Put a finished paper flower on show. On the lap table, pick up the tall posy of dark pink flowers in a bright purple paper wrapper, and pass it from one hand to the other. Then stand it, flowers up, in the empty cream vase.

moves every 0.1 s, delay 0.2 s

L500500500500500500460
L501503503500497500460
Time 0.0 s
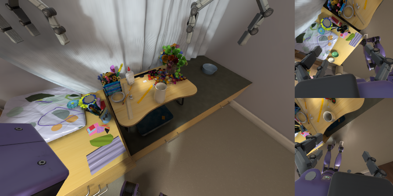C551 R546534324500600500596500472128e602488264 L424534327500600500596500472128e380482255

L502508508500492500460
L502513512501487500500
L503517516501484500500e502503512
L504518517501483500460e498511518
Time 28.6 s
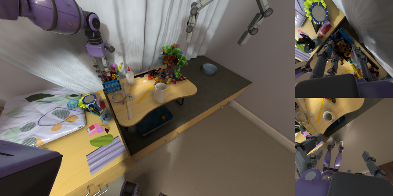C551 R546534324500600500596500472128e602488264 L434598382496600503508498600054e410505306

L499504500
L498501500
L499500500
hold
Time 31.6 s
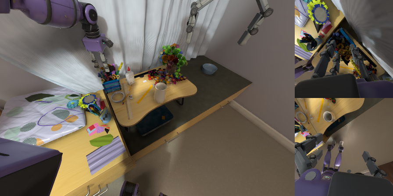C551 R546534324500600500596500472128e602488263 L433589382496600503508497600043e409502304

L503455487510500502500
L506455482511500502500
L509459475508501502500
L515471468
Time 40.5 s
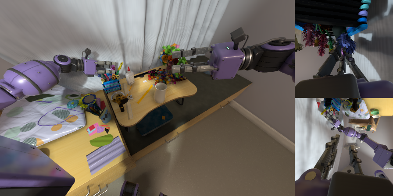C551 R526554325404523518481500402038e627522243 L441599391576542551438521575004e373564278

L501475500
L500483500
hold
hold
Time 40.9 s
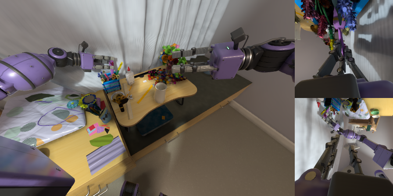C551 R526554325404523518481500402038e627522243 L441590391575542551438521575004e371558279

R500500500 L500486501
L500471500
L501458500
L501453499500501500500
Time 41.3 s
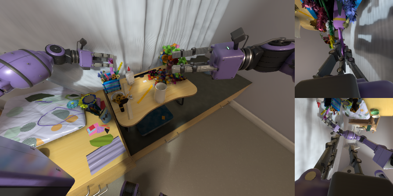C551 R526554325404523518481500402038e628522243 L441585391575541551438521575004e371556278

L506452494501503499500
L512458487502506499500e497478497
L522473476503510498500
L531488466504514497500
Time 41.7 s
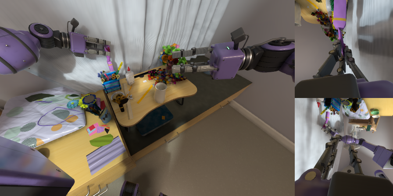C551 R526554325404523518481500402038e628522243 L442566389577541549440521577004e369545279

L535498462505516496500
L536500461505517496500
L536500460505517496500
L536499461505517496500
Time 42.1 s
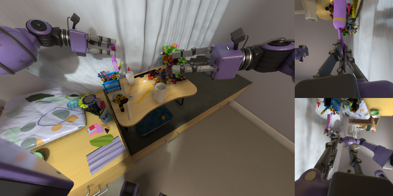C551 R526554325404523518481500402038e628522243 L456561375587535535457517589004e368546276

L536500461505517496500
L535501461505517496500
L535500461505516496500e507516506
R498500500 L535500461505516497500
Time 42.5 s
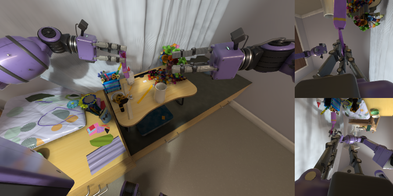C551 R526554325404523518481500402038e627522243 L471560357595528515482512598004e370555277

R489502502 L535500461505516497500
R477505504 L533500463505516497500
R467508507 L528500468504514497500
R463509508e488505527 L522500475503511498500
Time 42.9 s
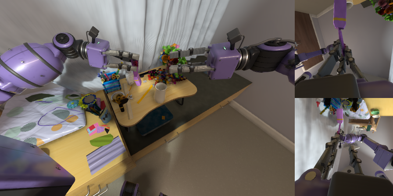C551 R522555326404523518481500402038e627523245 L486560340597523494506504600004e373562280

R466508506e487504526 L513500486501506499500
R471507504e490504519 L504500495500502499500
R478505503e492505515
R484503503e493503512
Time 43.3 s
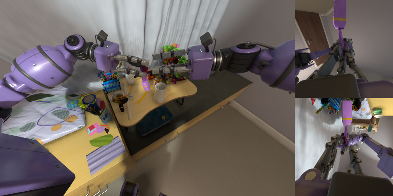C551 R507558328404523518482500402038e622525255 L494560331596521481519500598004e377566284

R487506502e494504510
R488500503e495501508
R493502501e497502505
Re499501501
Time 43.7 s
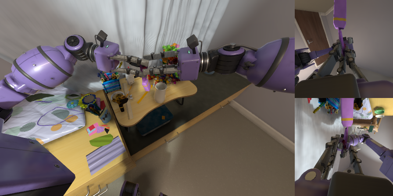C551 R500559330404523518481500402038e619527261 L494560331596521481519500598004e377567284

hold
hold
hold
hold
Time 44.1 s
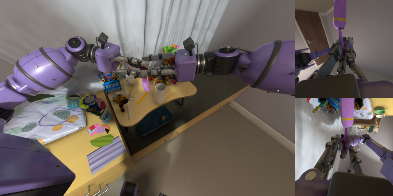C551 R499561330404523518481500402038e618528263 L494561331596521481519500598004e378568284

R500499501500500500462
hold
R500500500
hold
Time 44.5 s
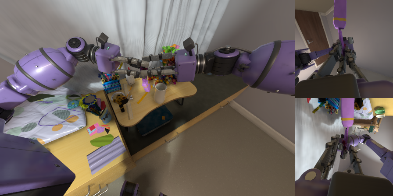C551 R499561330404523518481500402038e618528263 L494561331596521481519500598004e378568284

hold
hold
hold
hold
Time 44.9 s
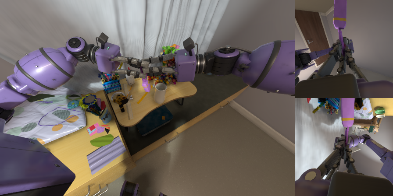C551 R499561330404523518481500402005e618528263 L494561331596521481519500598004e378568284

hold
hold
L500500500500500500530
hold
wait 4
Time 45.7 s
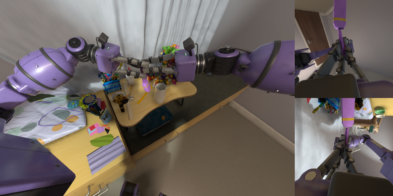C551 R499561330404523518481500402004e618528263 L494561331596521481519500598016e378568284

hold
hold
L493498501
L486497503
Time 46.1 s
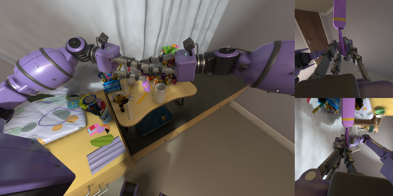C551 R499561330404523518481500402004e618528263 L494561331596521481519500598036e378568284

L478497504501500502500
R501500501500501500500 L474497504501500504500
R507501505499504502500 L474500502502500509500
R514503510498507503500 L479505500503500515518
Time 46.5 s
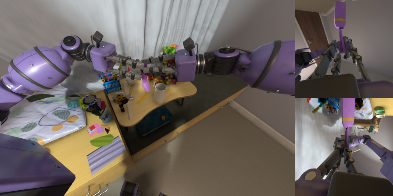C551 R499561330404523518481500402004e618528263 L489560332596522482519500598036e376566282

R520504515498510505500 L485508499503500518500
R524505518497512506500 L489509498503500518500
R526505520497514506500 L490509498504500518500
R527504520497515506500 L490510497504500519500
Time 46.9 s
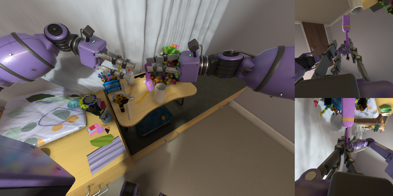C551 R505562334406519527472497404004e621532259 L479562333590540483519500598036e371554280

R526504519497514506500 L490510497504500519500
R526505519497513506500 L490509497504500518500
R522505517497512505500 L489509498503499518500
R517503513498509504500 L490509498503499518500
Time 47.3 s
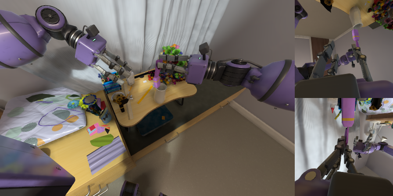C551 R516564343412513545453489412004e624540252 L475566332575564486519499598054e370537280

R509501507499505502500 L490508498504500518500
L489509497504500518500
L488509497503500519500
L489509497503500518500
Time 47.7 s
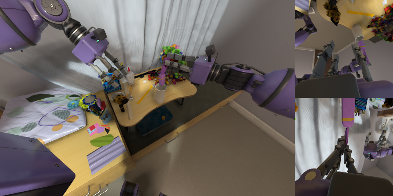C551 R524565348418510556443483420004e626545249 L470570331555583491518499598054e372523282

L490509498504500518500
L490509498504500518500
L490509498504500518500
L490511498503499518500
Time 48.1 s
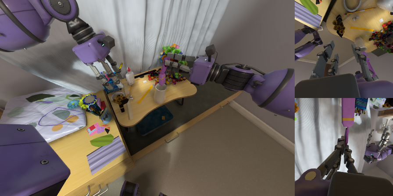C551 R523565348418510556443483420004e626545249 L465574330531595496518498598054e376527288

L491520497503499517500
L492530497503500515500
L495534498502500509500
L498532499500500504500
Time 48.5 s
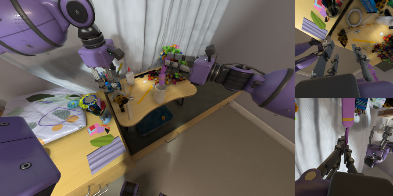C551 R523565348418510556443483420004e626545249 L461580329505600502518497598054e381534296

R500500500 L500520500
L500507500
hold
hold
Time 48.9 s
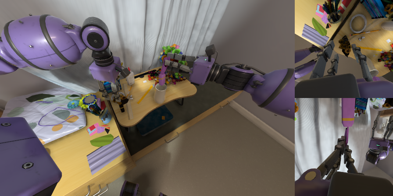C551 R523565348418510556443483420004e626545249 L460592328496600503518498598054e383540299

R500513500 L500510501500499500500
R500527500 L500519502500497500500
R500539501 L500520502
R499544501500501499500e495527500 L500516501
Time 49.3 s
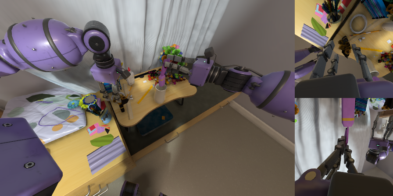C551 R523569348418510556443483420004e626546249 L460595329496600503517498599054e383541299

R495540501499501494500e494509508 L500514500
R490533501498500489500e494491515 L500513499
R490524502497500488500e495482517 L500508500
R492517502498500489500
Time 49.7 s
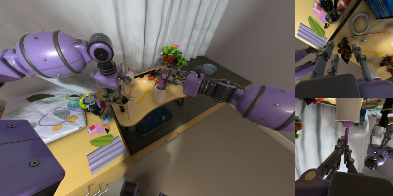C551 R522586349419515557442486420004e623556250 L460602329496600503515498599054e383544298

R494511501498500492500
R495508501498500494500
R495508501499500495500
R496507501499500495500
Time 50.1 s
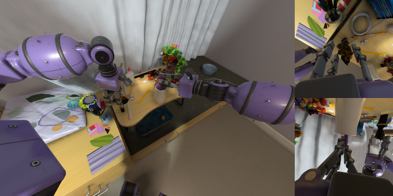C551 R518593350422527556440491420004e621550256 L460604329496600503515498599054e383545298

R498504500
hold
hold
R500500500
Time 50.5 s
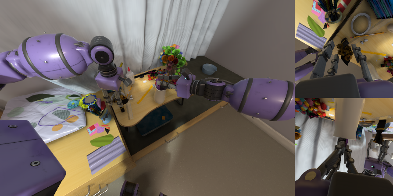C551 R517596350423532556440494420004e620546260 L460604329496600503515498599054e383545298

R500500500500500500514 L500500500500500500485
hold
hold
hold
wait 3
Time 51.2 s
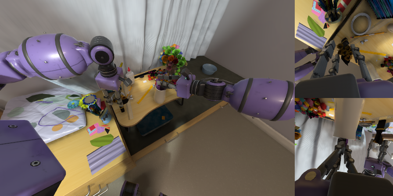C551 R517596350423532556440494420004e620546260 L460604329496600503515498599044e383545298

L500500500500500500494
hold
hold
hold
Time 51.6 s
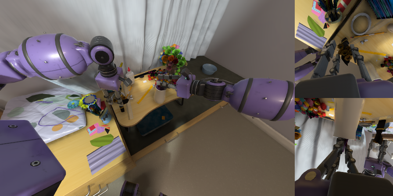C551 R517596350423532556440494420017e620546260 L460604329496600503515498599043e383545298

hold
R504497497 L500494500
R508494494 L500487500
R511491492 L500480500
